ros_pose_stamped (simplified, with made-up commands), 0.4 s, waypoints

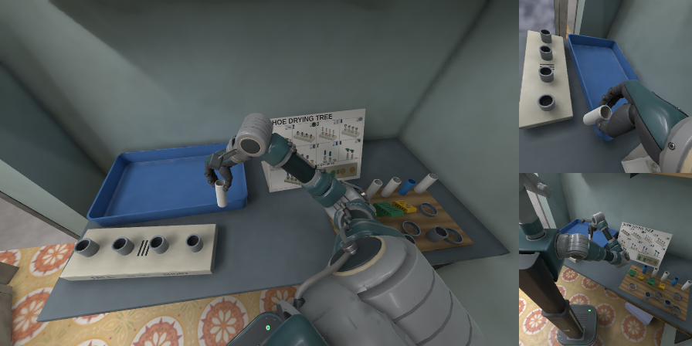R 463 -165 1037, -9 16 -98, 95 31 -3, 24, tips 16 25 124, 24 64 125, 6 65 125, -10 43 56, -22 42 51. Base. Head -37 48. Camera 116 -52 1476, 53 -40 -75, -60 -80 0
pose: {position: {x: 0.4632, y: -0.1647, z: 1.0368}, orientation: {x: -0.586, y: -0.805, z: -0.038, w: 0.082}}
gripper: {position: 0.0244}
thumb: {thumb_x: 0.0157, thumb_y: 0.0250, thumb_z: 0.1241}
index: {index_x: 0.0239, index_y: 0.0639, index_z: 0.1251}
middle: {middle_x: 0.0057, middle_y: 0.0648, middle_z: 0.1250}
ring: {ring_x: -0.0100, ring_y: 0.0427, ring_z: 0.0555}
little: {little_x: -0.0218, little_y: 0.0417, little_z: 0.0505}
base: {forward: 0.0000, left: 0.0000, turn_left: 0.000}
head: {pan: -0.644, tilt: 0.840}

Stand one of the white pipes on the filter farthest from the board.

pose: {position: {x: 0.5139, y: -0.0145, z: 1.0536}, orientation: {x: -0.571, y: -0.818, z: -0.031, w: 0.057}}
gripper: {position: 0.0097}
thumb: {thumb_x: 0.0164, thumb_y: 0.0371, thumb_z: 0.1213}
index: {index_x: 0.0230, index_y: 0.0585, index_z: 0.1234}
middle: {middle_x: 0.0060, middle_y: 0.0586, middle_z: 0.1228}
ring: {ring_x: -0.0104, ring_y: 0.0427, ring_z: 0.0556}
little: {little_x: -0.0212, little_y: 0.0409, little_z: 0.0511}
